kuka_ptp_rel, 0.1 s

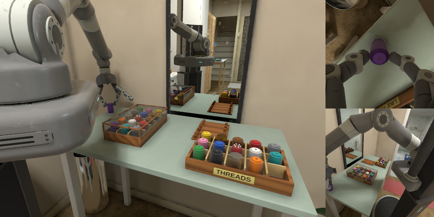R joints -85 59 -4 69 -14 60 59, 165 682 67, 4 1 -100, 99 11 4, 34, tips 0 -30 176, 30 125 157, 0 27 178, -30 125 157. Torso joints 787. Base. Camera 222 -392 375, 23 92 -32, 97 -24 -1

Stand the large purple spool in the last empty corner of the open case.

PTP_REL {A1 -0.05, A2 -1.20, A3 -0.08, A4 0.37, A5 -0.29, A6 0.96, A7 -0.34}
GRIP(15.6)
SET_thumb({thumb_x 0.0, thumb_y 5.0, thumb_z -2.1})
SET_middle({middle_x 0.0, middle_y -5.5, middle_z -3.4})
